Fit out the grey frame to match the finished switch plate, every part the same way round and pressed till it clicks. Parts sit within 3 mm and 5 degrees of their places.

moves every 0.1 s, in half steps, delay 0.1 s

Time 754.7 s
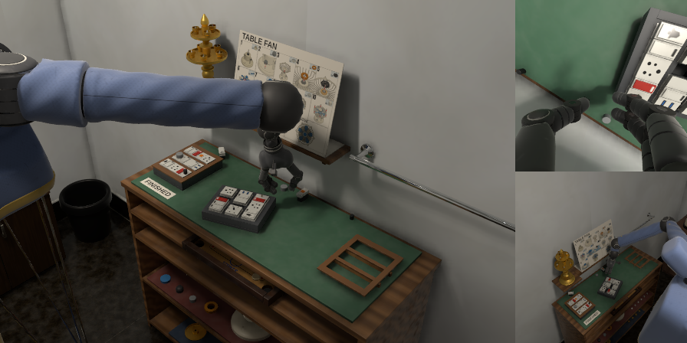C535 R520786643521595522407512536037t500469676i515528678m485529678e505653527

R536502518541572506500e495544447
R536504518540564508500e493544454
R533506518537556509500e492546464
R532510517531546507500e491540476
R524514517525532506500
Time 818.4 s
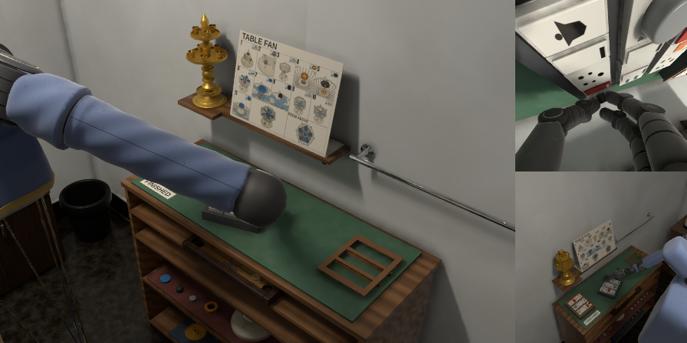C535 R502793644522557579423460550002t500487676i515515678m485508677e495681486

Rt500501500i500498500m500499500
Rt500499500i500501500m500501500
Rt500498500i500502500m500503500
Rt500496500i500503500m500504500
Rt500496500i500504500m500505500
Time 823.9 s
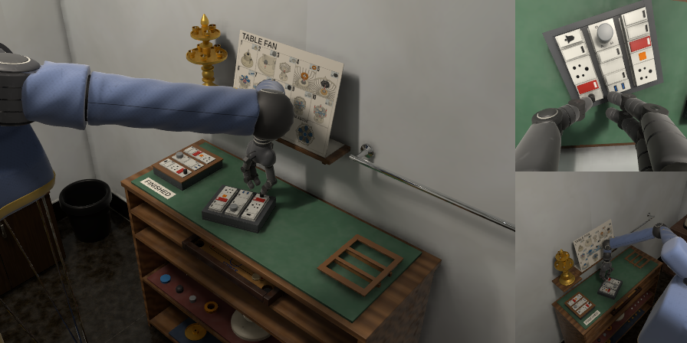C535 R498789649493600506429491570025t500472681i515520678m485519678e501663542

Rt500506497
Rt500505497
R497494501t500501498i500502500m500503500
R501478498t500491499i500511500m500511500
R508462491t500482500i500519500m500519500
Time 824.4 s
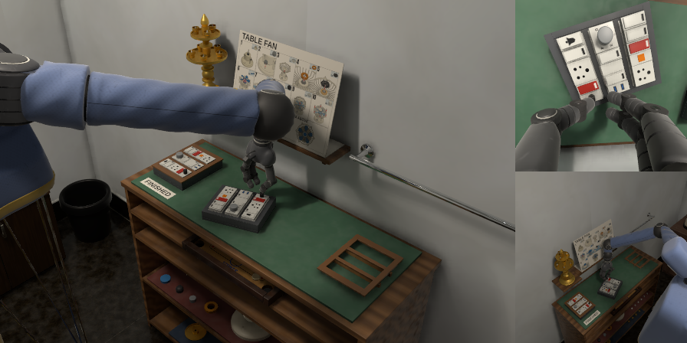C535 R498788648493599507429490570020t500478677i515520678m485520678e501662541

R532460463t500476500i500525500m500525500e510474469
R557468434498500499500t500474500i500527500m500527500e512472446
R576480415498500499500t500473499i500527499m500528499e511480436
R583492408t500473499i500528499m500528499e508490434
R585498409497500498500t500471499i500528499m500528499e505490439
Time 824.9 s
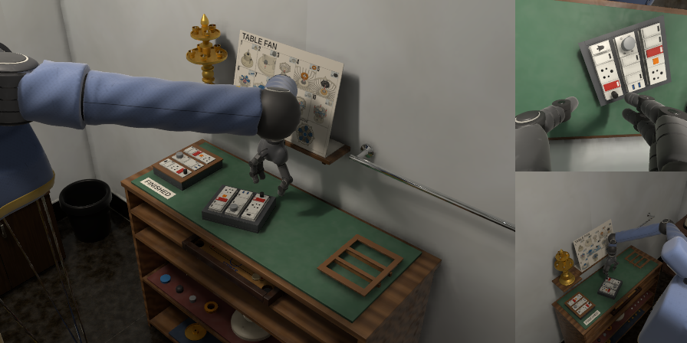C535 R512780633493600507429491570094t500441677i515557679m485557678e505655525

R585498409t500473500i500522501m500522501e503490446
R582498410498498496500t500485501i500519500m500519500e502492447
R584496411496498495500t500494501i500511500m500511500e501490456
R582496410t500495499i500506499e501490461
R583494408498500496500t500496499m500502500
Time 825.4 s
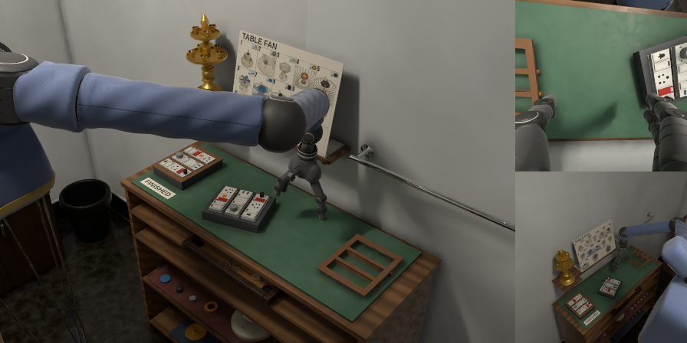C535 R537780608496600504428494569152t500411678i515590678m485590678e505651509

R583496408496500495500
R585498409496498495500
R585498409
R581498411498500496500e500494486
R576506415496500495500
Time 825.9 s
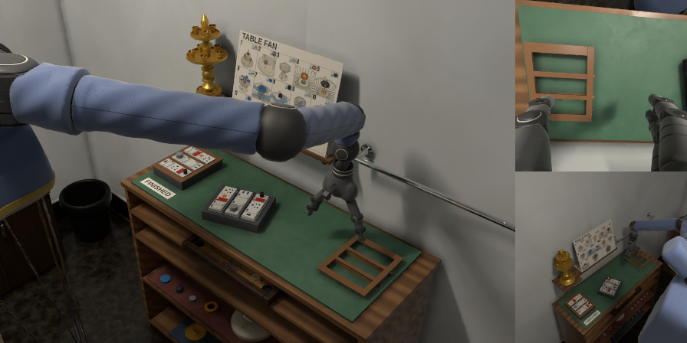C535 R561780582498600502427497569152t500408677i515591678m485591678e505649499

R566516428
R544536452
R519550477
R505544491498500496500
R498528499
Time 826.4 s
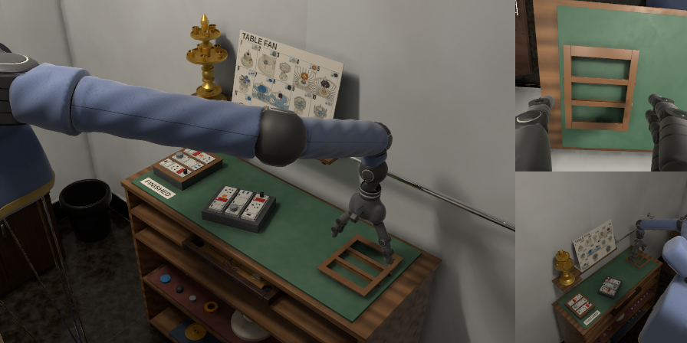C535 R574790568499600500427499568152t500408677i515591678m485591678e504654501

R494512501
hold
R496498500
hold
hold
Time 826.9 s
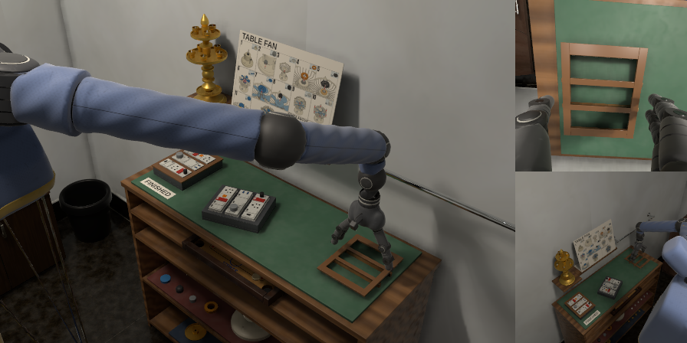C535 R575793568500600500427500568152t500408677i515591678m485591678e504655501

hold
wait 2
Rt500496498i500505498m500504498
Rt500487491i500514492m500514492
Rt500478484i500522486m500522486
Rt500478482i500523484m500523484
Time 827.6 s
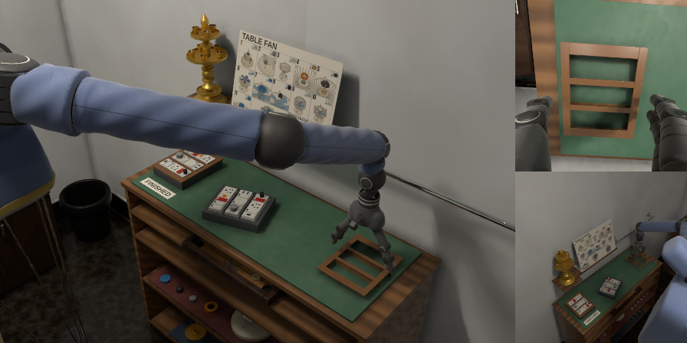C535 R575793568500600500427500568152t500403674i515595676m485595676e504655501

Rm500516488
hold
hold
hold
R497512498t500504504i500495502m500495502
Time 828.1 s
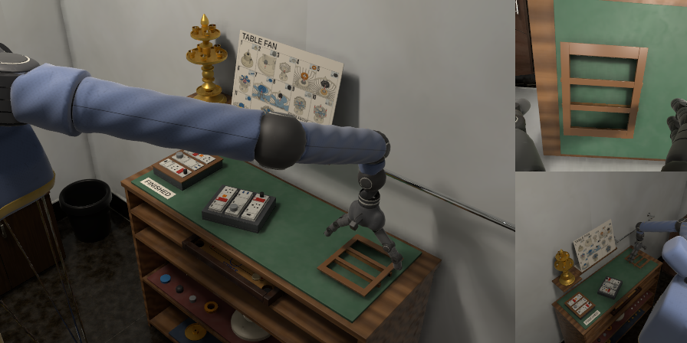C535 R575793568500600500427500568152t500381656i515617661m485618660e504655501

R497528498t500512511i500487509m500487509
R497540498i500488509m500487509
R498540499t500510508i500496503m500496503
R498532499i500496503m500496503
R497518501t500502501i500496502m500496502
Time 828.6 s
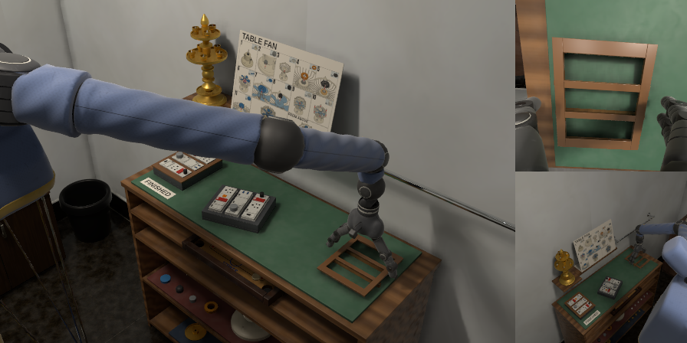C535 R575801568500600500427500568152t500393667i515606669m485606668e504660505

R496504500t500501501i500497502m500497502
Rt500502501i500497501m500497501
R497496498t500500501i500500499m500500501
Ri500501500m500501500
Rt500502502i500498502m500498502
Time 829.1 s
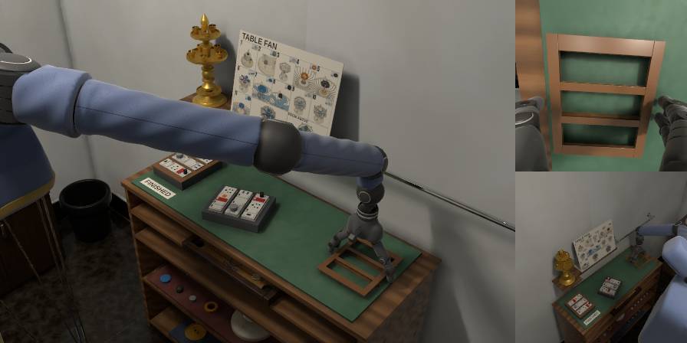C535 R575804568500600500427500568152t500395669i515603670m485604670e503662505

Rt500511507i500490507m500488507
Rt500515508i500487508m500486508
Ri500488506m500488506
Rt500506502i500496501m500495501
Rt500520507i500486505m500485505
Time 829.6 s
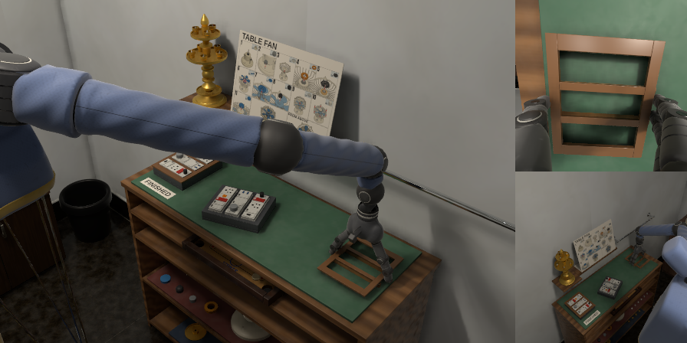C535 R575804568500600500427500568152t500404674i515595676m485595676e503662505

Rt500535509i500475507m500474507
Rt500538510i500472508m500471509
Rt500539509i500469508m500468509
Ri500469509
R496494500i500470509
R496480500
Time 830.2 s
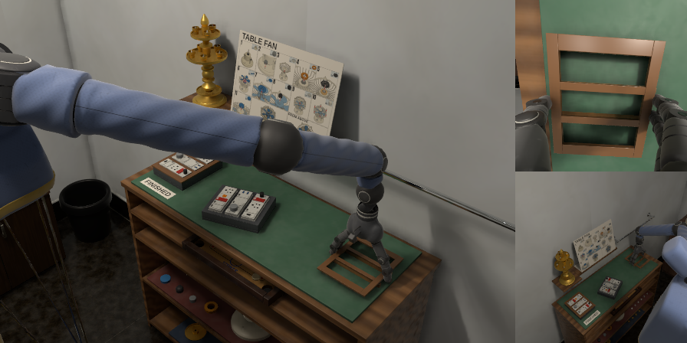C535 R575804568500600500427501568152t500406675i515594676m485594676e503661505

R494458501502502501500
R488426509500508500500e504468486
R474408519500514500500e506458483
R441428541499520502500e502474489
R414464562499528502500e499498502
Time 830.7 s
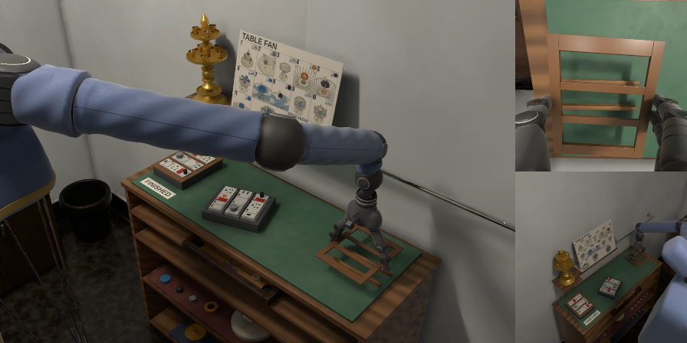C535 R572791570501600500431500573152t500407675i515594676m485594676e504654499

R402486576499532502500e499512513
R398496578499536502500e499516521
R399498579500538500500e501518529
R399496576500540500500e500520531
R399494572501542503500e500524535
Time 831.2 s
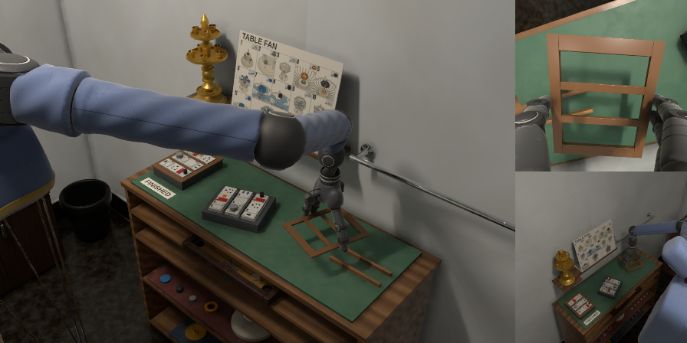C535 R547787590501600499457501591152t500407675i515594676m485594676e504654501

R397496575501542503500e500524542
R399496576500542500500e500522549
R396498577500542500500e498528553
R399496576502542501500e498526557
R400496574500540500500
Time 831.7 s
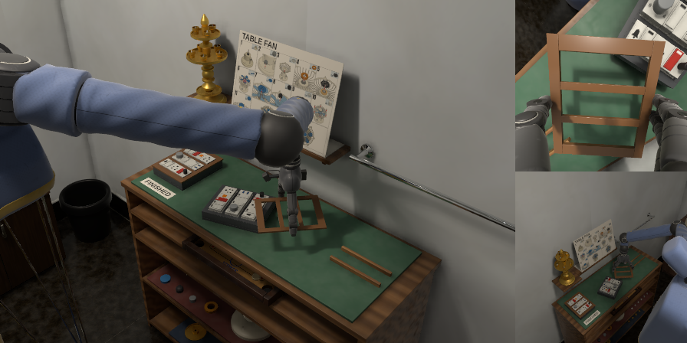C535 R519786610501600500497500600152t500407675i515594676m485594676e504660511

R399496576500538500500
R400498574501534503500e492524570
R406500569501528503500e495500577
R417502562500522500500e494496574
R436516547500516500500e490516555
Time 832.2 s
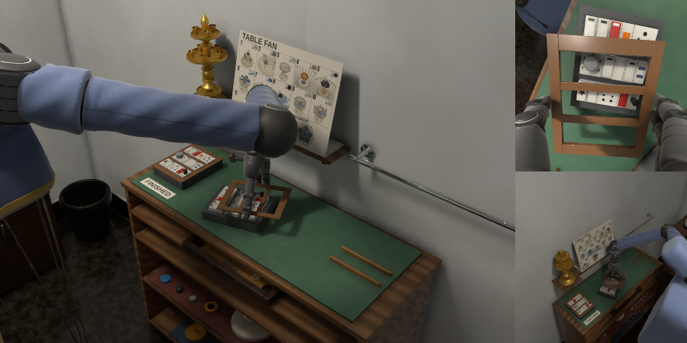C535 R490787633500600500533500594152t500407675i515594676m485594676e502664534

R455530531500510500500e487528539
R477532514
R490524505502502501500
R496512500t500537509m500467509
hold
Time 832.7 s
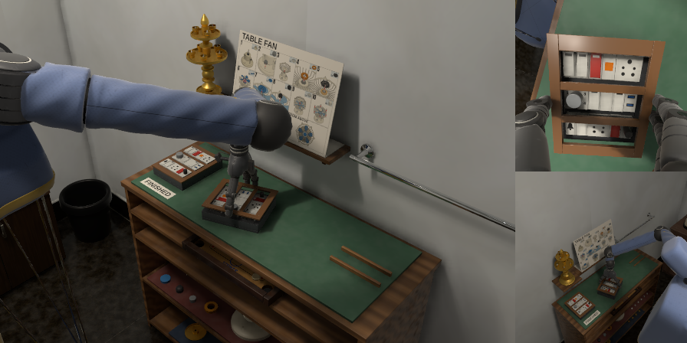C535 R482794639500600500539501592152t500407675i515594676m485594676e500669540

R497496501
hold
hold
hold
hold
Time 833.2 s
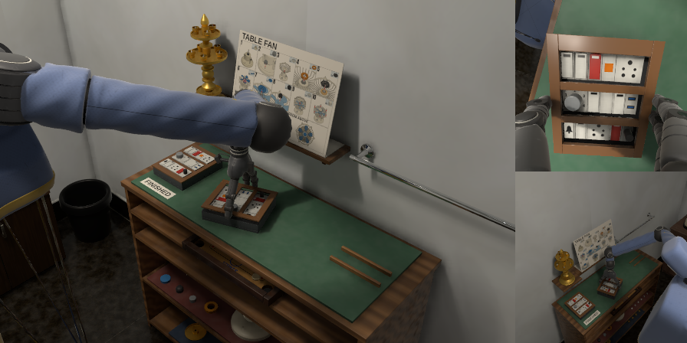C535 R482795639499600500539500592152t500406675i515594676m485594676e500670540

R494500499500498500500
R491504499499498502500
R493508500
R497508501
hold
hold
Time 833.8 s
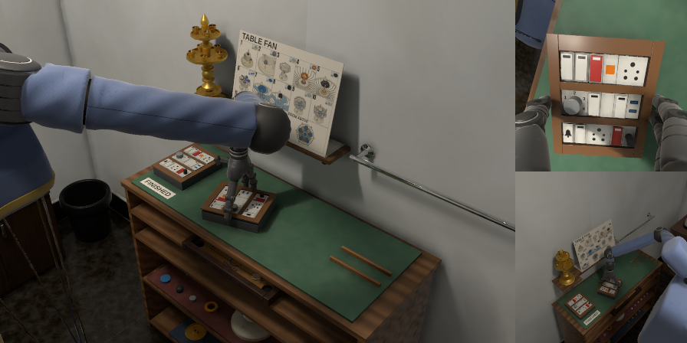C535 R481797639498600500539501592152t500406675i515594676m485594676e499671540

hold
R497502498
R497508498
R497512501
R497514501
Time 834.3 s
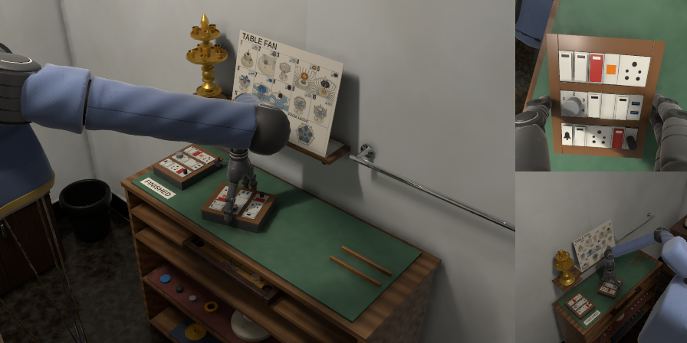C535 R481799639499600500539500592152t500406675i515594676m485594676e499672540

R498518499
R498522499t500540510m500470509
R498522499
hold
R498512499
R497504498
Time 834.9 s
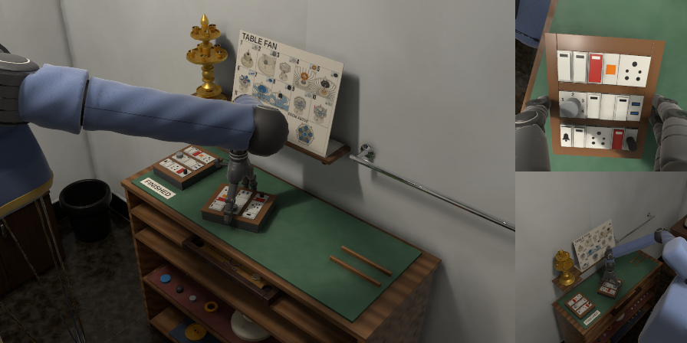C535 R481799639499600501539500592152t500405675i515593676m485593676e499672540

R497500498
R497494498
hold
hold
R497496501t500529508i500477507m500477507
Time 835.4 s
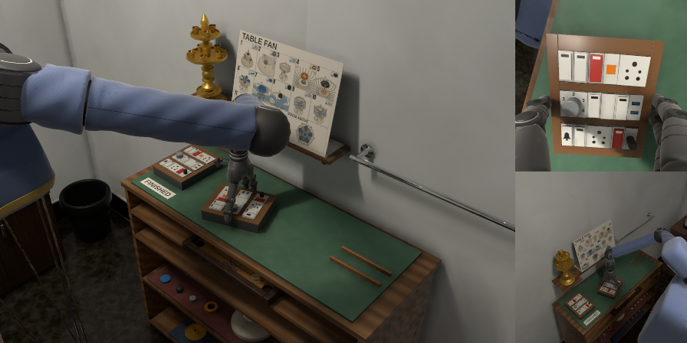C535 R481799639499600500539500592152t500406675i515593676m485593676e499672540

Rt500509504i500492503m500492503
Rt500499500i500501500m500501500
Rt500498499i500502499m500502499
Rt500498499i500503498m500503498
Rt500497498i500504497m500504497
Rt500489492i500510493m500510493
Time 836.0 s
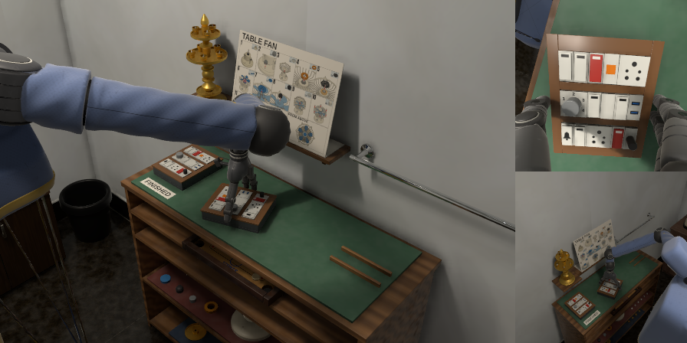C535 R481798639499600500539501592152t500402674i515596675m485596675e499672540

Rt500492494i500507495m500507495
Ri500504498m500504498
hold
R498494499t500500501
R498482499t500501501
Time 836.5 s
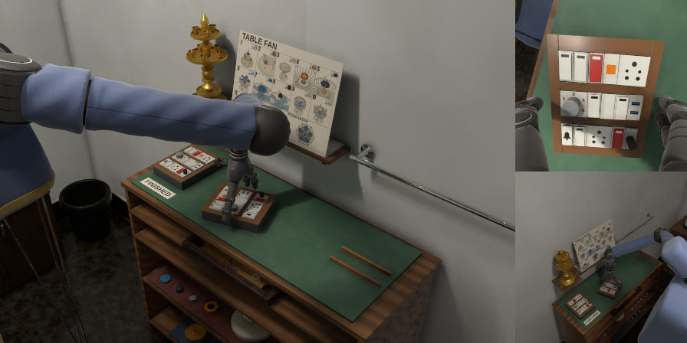C535 R481798639499600500539501592152t500394668i515604670m485604670e499672540

R495464497e507480497
R484438488e511468486
R471418475e514458473
R456422457e518438471
R446438443e519418477
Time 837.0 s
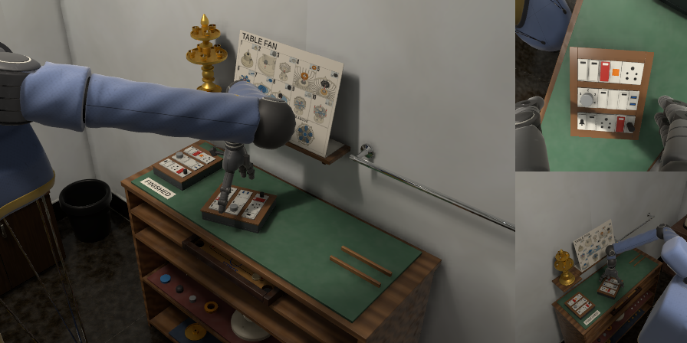C535 R477784635499600500539500592152t500395669i515603670m485603670e502665536

R447452446e514440473
R456462457e507472474
R470474469e504488479
R482482484
R488490493
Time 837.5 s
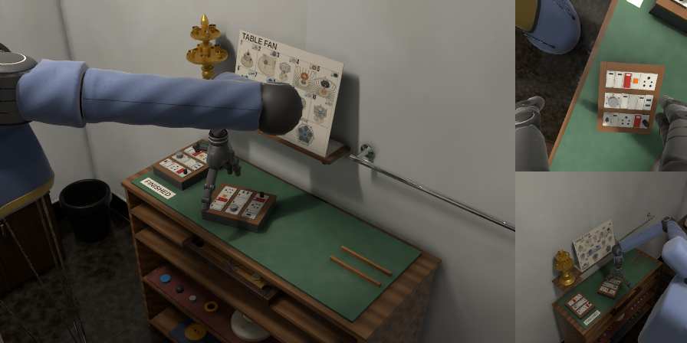C535 R467774623499600500539500592152t500395669i515603670m485603670e505652529

hold
hold
hold
hold
hold
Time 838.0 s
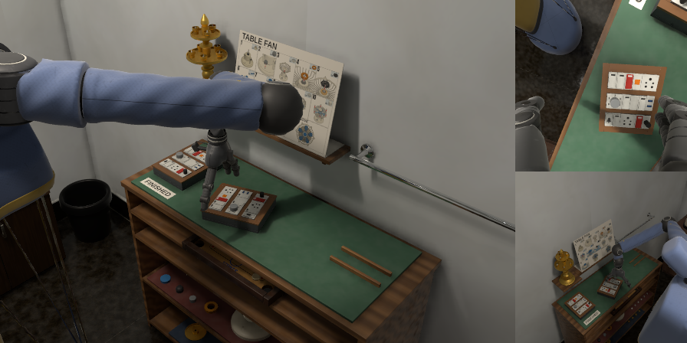C535 R466773622498600500539501592152t500395669i515603670m485603670e505651529

hold
hold
hold
hold
hold
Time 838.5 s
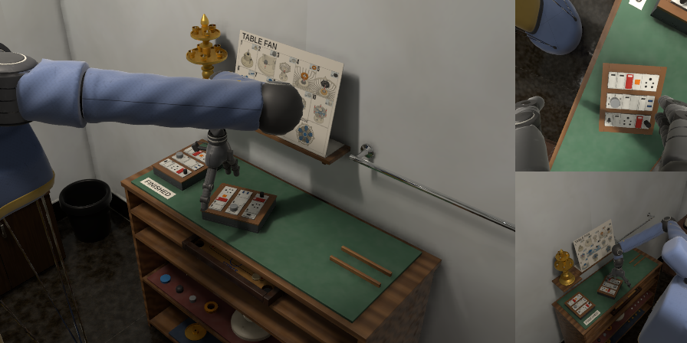C535 R466773622498600500539501592152t500395669i515603670m485603670e505651529

done
